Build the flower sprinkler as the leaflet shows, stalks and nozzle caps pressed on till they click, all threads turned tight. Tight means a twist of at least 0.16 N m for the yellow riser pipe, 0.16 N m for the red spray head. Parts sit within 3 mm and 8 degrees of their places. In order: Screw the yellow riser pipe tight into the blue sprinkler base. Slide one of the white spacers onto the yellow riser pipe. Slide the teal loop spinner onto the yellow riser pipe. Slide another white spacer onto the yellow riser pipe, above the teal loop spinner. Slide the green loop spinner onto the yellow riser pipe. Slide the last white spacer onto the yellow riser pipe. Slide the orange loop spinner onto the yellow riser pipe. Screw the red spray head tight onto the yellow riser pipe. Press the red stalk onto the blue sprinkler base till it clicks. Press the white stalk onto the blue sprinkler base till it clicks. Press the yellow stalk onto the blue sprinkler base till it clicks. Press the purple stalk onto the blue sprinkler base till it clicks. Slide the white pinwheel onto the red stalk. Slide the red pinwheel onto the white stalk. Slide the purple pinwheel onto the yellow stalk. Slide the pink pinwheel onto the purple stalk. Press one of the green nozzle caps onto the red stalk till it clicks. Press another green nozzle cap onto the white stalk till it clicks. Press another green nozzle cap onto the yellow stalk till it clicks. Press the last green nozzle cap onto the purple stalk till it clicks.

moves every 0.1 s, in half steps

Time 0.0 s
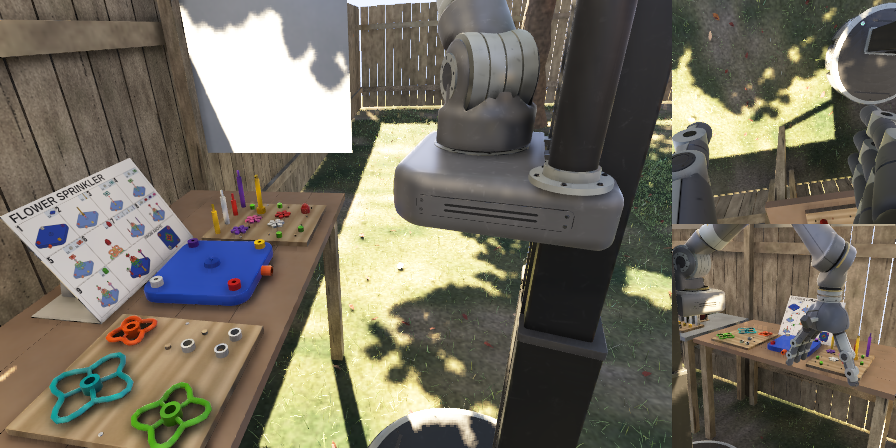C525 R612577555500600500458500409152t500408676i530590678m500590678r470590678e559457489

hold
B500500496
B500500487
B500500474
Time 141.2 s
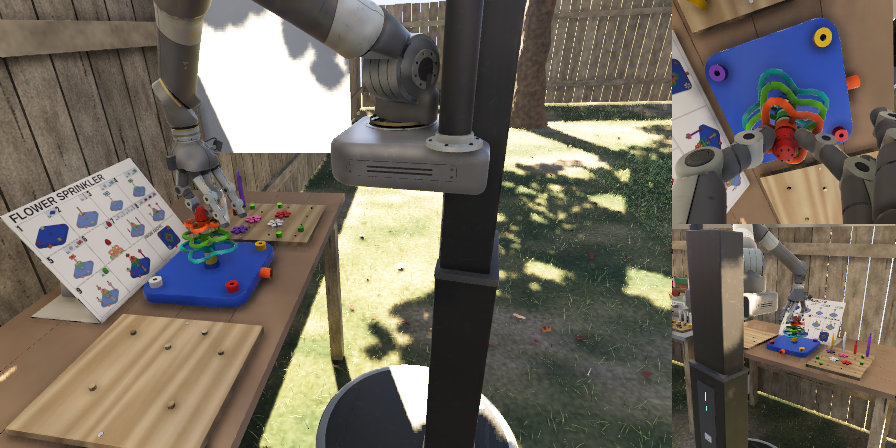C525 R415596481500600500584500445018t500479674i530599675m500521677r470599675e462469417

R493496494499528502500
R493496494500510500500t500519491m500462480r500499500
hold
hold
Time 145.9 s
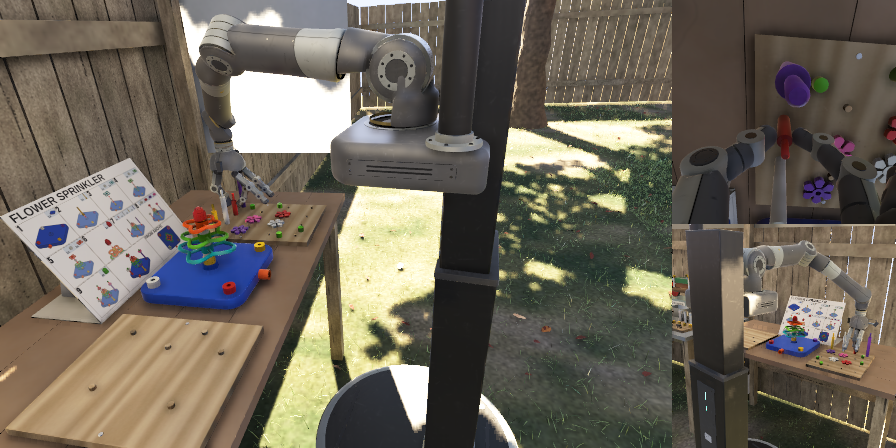C525 R410626571500600500598500482015t500481676i530624657m500519678r470624657e443505494

Rt500502499m500498499
Rt500511496i500497503m500483493r500497503
Rt500521490i500493506m500468483r500493506
R500498500t500527486i500493506m500459476r500493506
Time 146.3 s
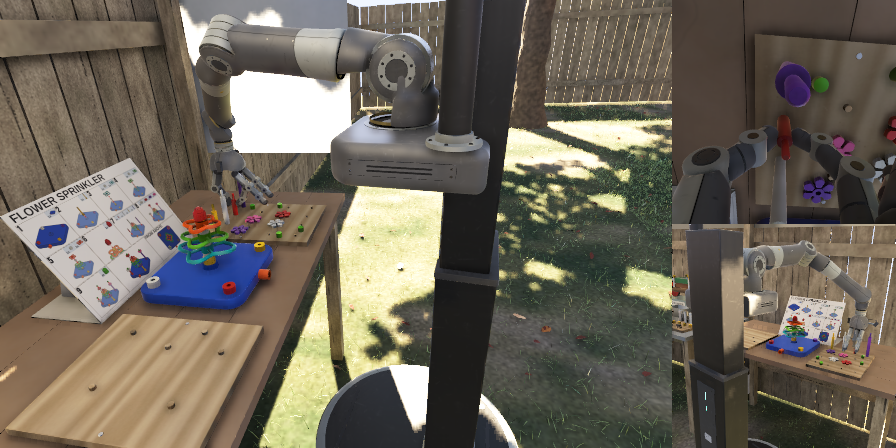C525 R410626571500600500598500482011t500483675i530620661m500517678r470620661e443505494

R500486500i500492506r500492506
R500468500t500526487i500492506r500492506
R500438500i500492506r500492506
R500412500i500492505r500492505
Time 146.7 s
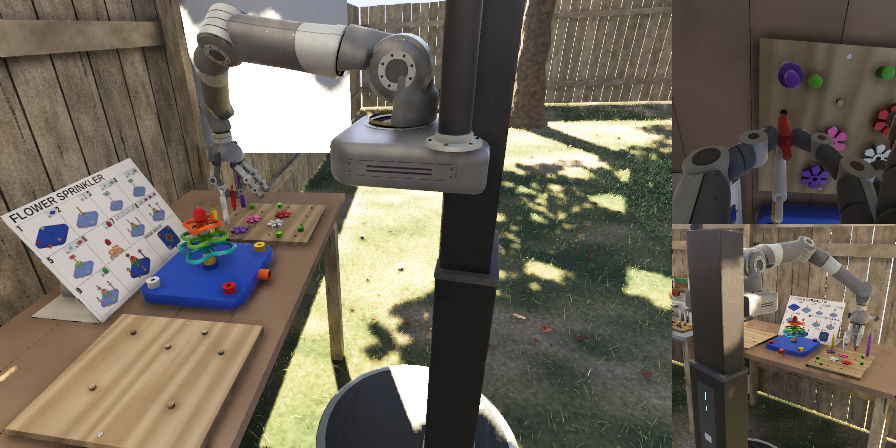C525 R410616571500600500598500482010t500483675i530611668m500517677r470611668e443500492

R503400497i500492505r500492505
R504400487500496500500i500492505r500492505
R507410458498490499500i500492505r500492505
R513424425499486498500
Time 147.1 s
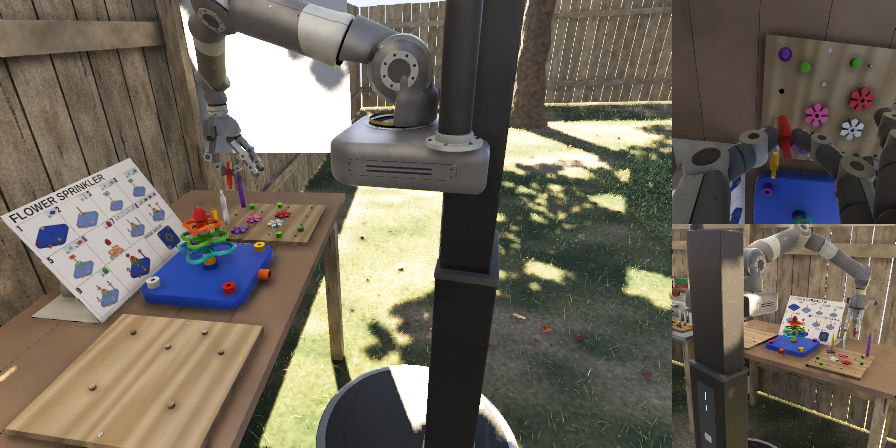C525 R411597567499600500599501486010t500483675i530602673m500517677r470603673e446483485

R518438399499482498500
R521452387499480498500
R524464384499478496500
R523472380499478496500e532442407
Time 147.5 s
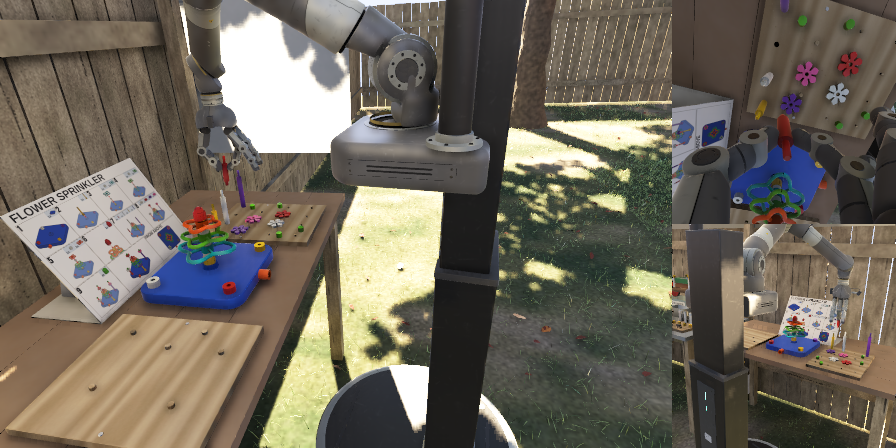C525 R416585540500600500600500503010t500483675i530599675m500517677r470599675e451466466

R524478376499478498500e537446411
R524482376499476498500
R523486378501476498500
R523490378501478496500
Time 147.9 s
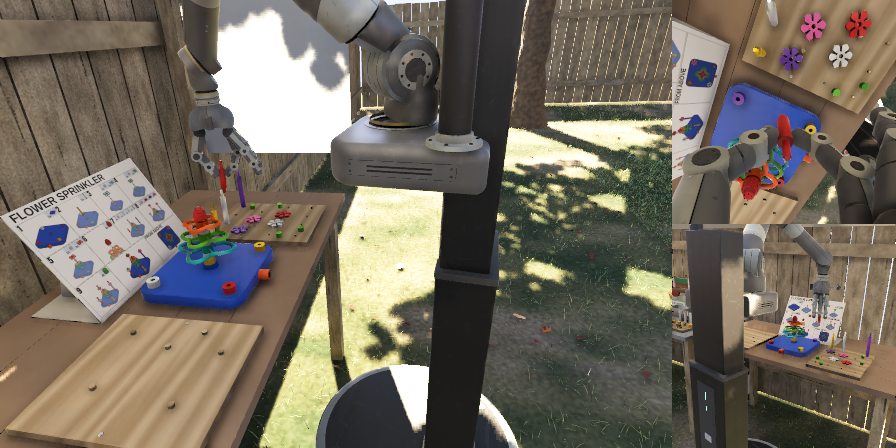C525 R421581513501600501598499520010t500483675i530599675m500517677r470599675e461454448

R522492375499478496500
R522496375499478498500
R525500378499478498500
R525502378499478498500
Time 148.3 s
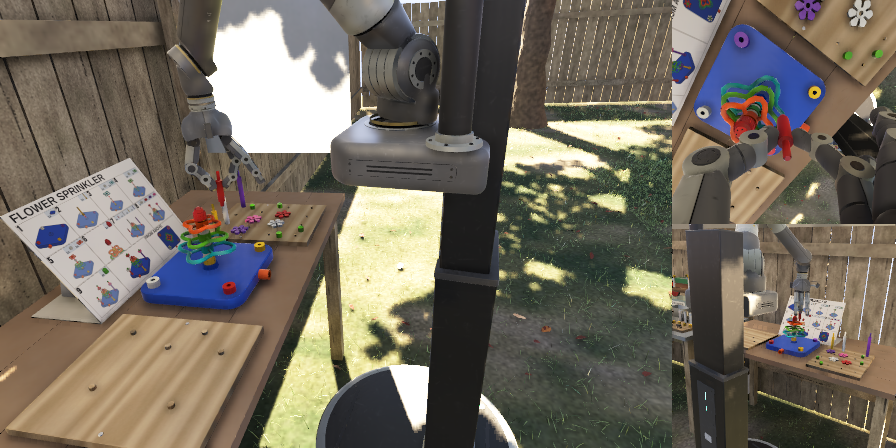C525 R425580489502600501594498534010t500483675i530599675m500517677r470599675e474446433

R523504378499476498500
R523508380501476498500
R522514384501478498500
R519520393499482498500
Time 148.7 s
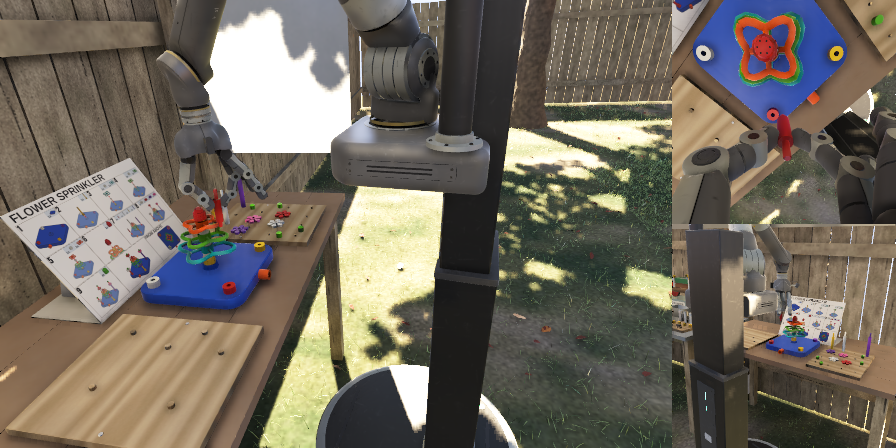C525 R430582462502600502586497550010t500483675i530599675m500517677r470599675e486442421

R516528419498486499500
R510538449498490499500
R504558476
R499578496
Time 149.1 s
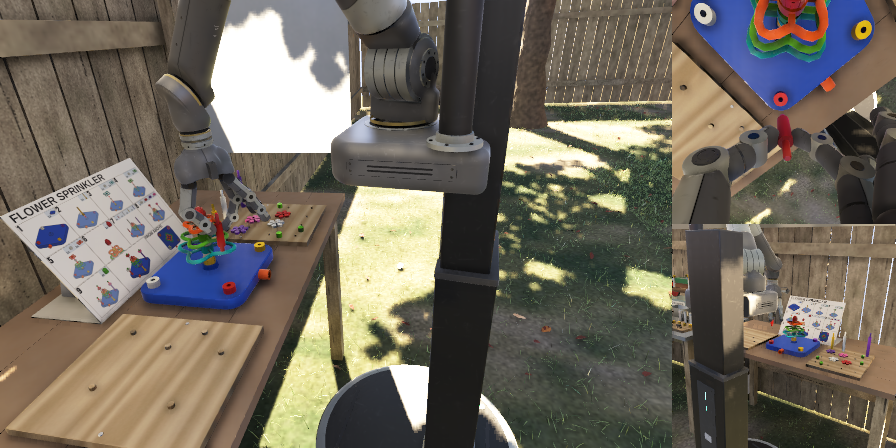C525 R433594449503600502582496557010t500483675i530599675m500517677r470599675e485446416

R499590502500500500500
R501590502
R501568502
R499540502
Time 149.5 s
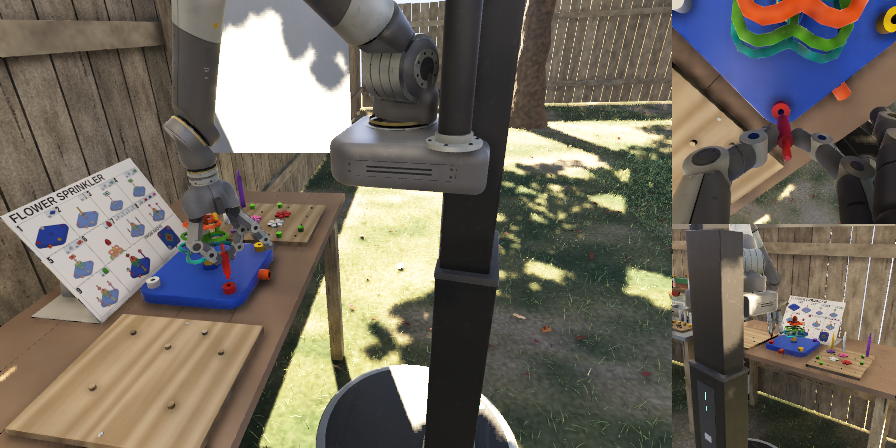C525 R433610449504600502582496557010t500483675i530599675m500517677r470599675e472457415

R499518502
hold
hold
R500500500
R498502499501500498500
